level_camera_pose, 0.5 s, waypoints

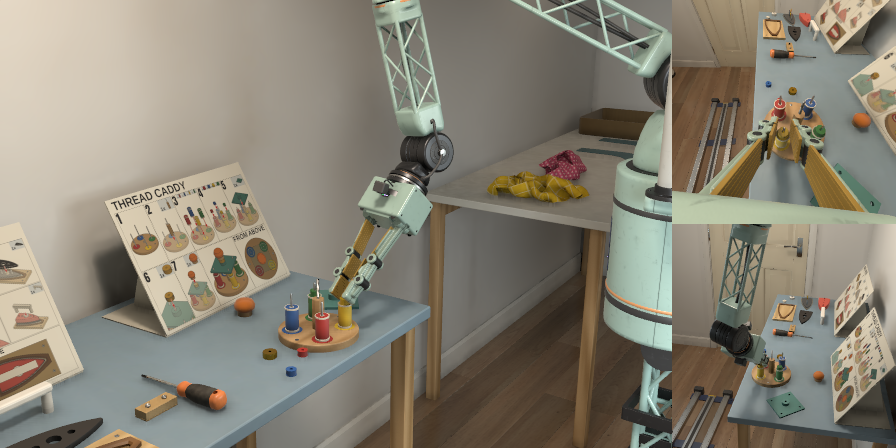R 16 616 1574, -51 72 -47, -67 0 74, 25. Base. Camera 713, 0 29 96, 100 1 0
R504654644449572453433500574025 B500500500

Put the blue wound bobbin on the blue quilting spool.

R500639637449572453432500573037
